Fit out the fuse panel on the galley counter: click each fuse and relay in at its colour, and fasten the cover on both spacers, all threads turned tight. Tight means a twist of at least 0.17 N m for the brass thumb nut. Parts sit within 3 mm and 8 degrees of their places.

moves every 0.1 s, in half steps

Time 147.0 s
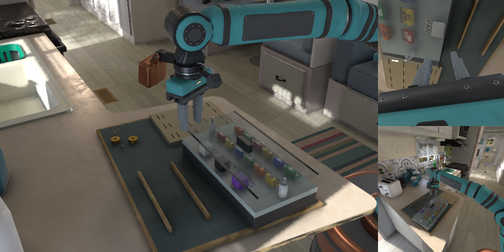C530 R496622458501600500441500419040

R382530570501452502500
R382530568498452501500
R381530570498452501500
R382532568500454500500
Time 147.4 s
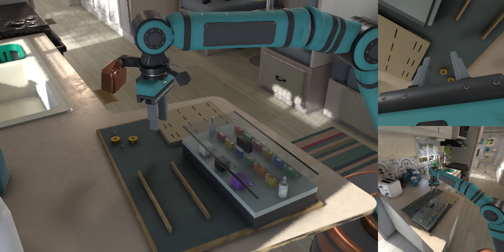C530 R478627468501600500463500407040

R389542566501456502500
R401554559501460502500
R432562542500472502500
R464562523500484502500
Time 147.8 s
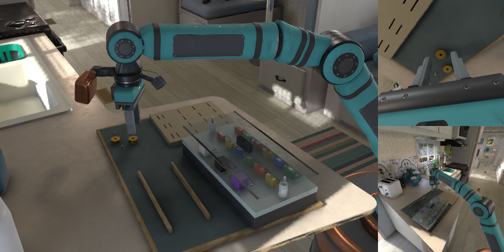C530 R460637479501600500487500401040

R487544508
hold
R502504502500500500500
hold
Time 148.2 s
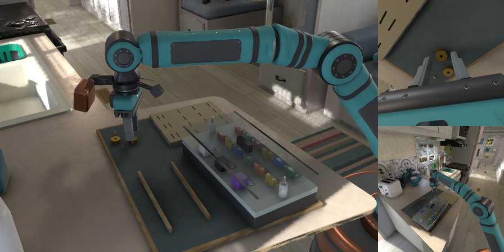C530 R459642480500600500488500401040

hold
hold
R502510500
R502522498
R502526498
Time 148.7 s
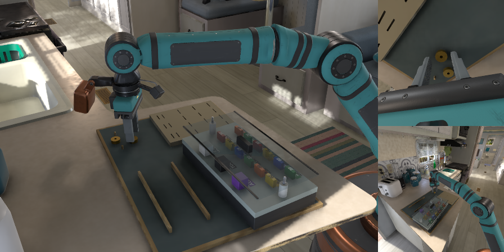C530 R459643479500600500488500401040

R504522500
hold
hold
R502498500
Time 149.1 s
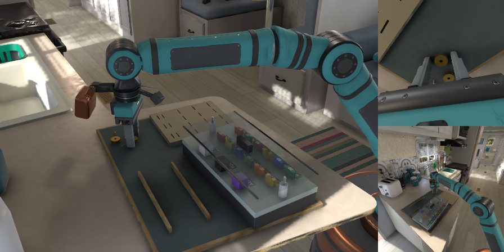C530 R459646479500600500488500401040

R502498500500500500460
hold
hold
hold
R504492500
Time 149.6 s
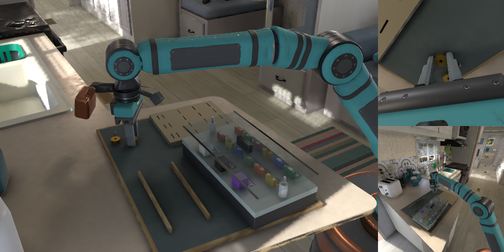C530 R459647479500600500488500401024

R510466499500498502500
R522436497500492502500
R551418492500478502500
R581420487500466500500
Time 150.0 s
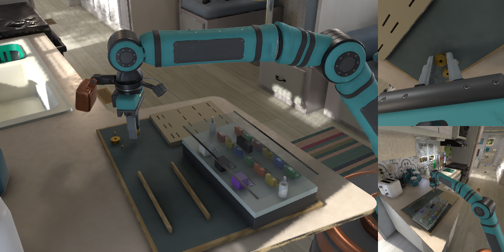C530 R460641479500600500491500400024

R605434482500456500500
R616442482500452500500
R617448484500452500500
R617452484500452498500
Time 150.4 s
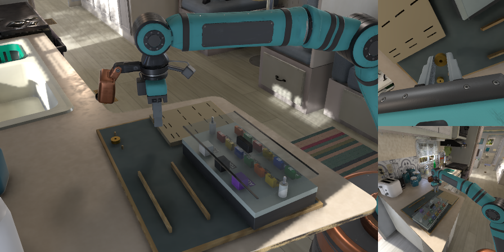C530 R479629476499600500519500402024

R618452482500452498500
R619452480499450498500
R618452482498450499500
R614458483498452499500
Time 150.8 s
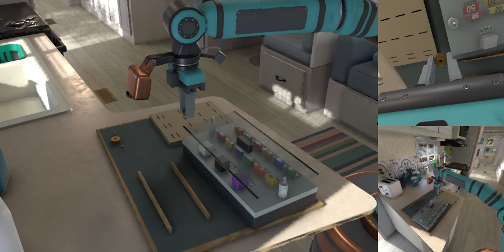C530 R498622473500600500546500411024

R595482486500462500500
R570508489500466500500
R538518495500444500500
R518512496500414500500
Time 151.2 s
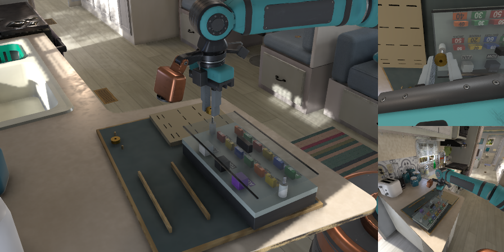C530 R511621471500600500563500422024

R507502498500390500500
R504496499500380500500
R503496501499376498500
R503496501499376498500
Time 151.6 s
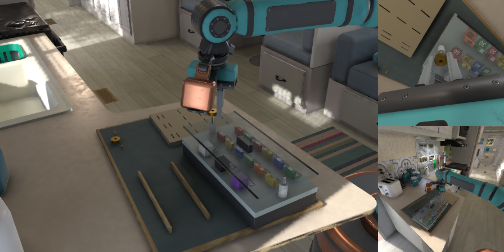C530 R512622471500600500598500482024

R502496502500376498500
R504496500500376500500
R504496501500374500500
R503496499500374500500
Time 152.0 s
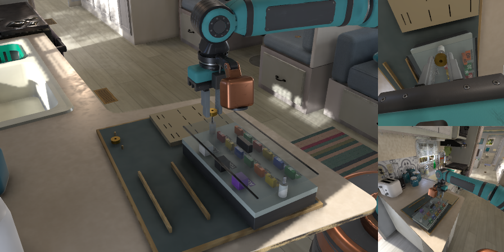C530 R512622471500600500586500551024

R503496499500374500500
R503498500500376500500
R503498500500376500500
R503496501500382500500
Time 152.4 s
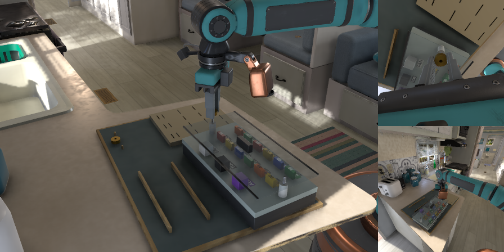C530 R512622471500600500538500592024

R503496501500416500500
R502496500500454500500
hold
hold
